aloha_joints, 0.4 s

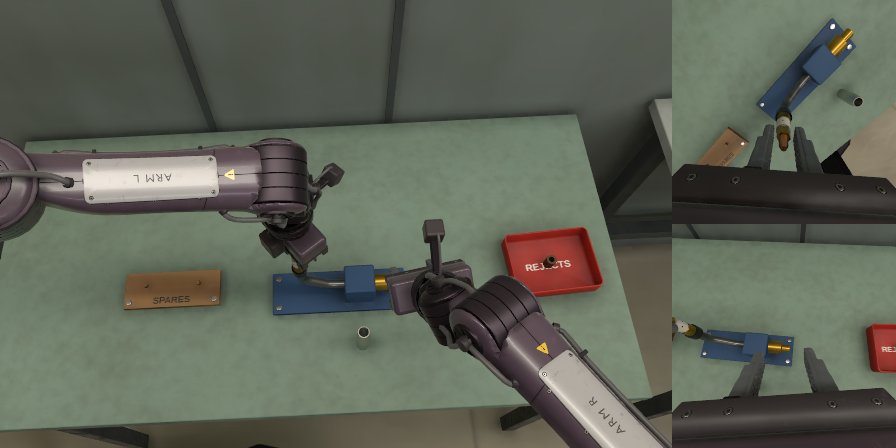R joints 85 74 -96 123 -49 -20 -73, 502 -225 215, 52 22 -82, 40 -91 1, 46. L joints 104 0 -114 76 -70 19 -52, 502 -40 199, 0 0 -100, -62 -78 0, 23. Torso joints 804. Base. Camera 171 -189 1052, 42 10 -90, 20 -98 -2
[1.808, -0.005, -1.988, 1.327, -1.218, 0.329, -0.903, 0.21, 1.479, 1.294, -1.667, 2.155, -0.852, -0.353, -1.276, 0.42, 0.804, 0.000, 0.000, 0.000]

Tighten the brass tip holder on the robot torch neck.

[1.795, 0.001, -1.968, 1.323, -1.236, 0.315, 0.011, 0.21, 1.479, 1.294, -1.667, 2.155, -0.852, -0.353, -1.276, 0.42, 0.804, 0.000, 0.000, 0.000]
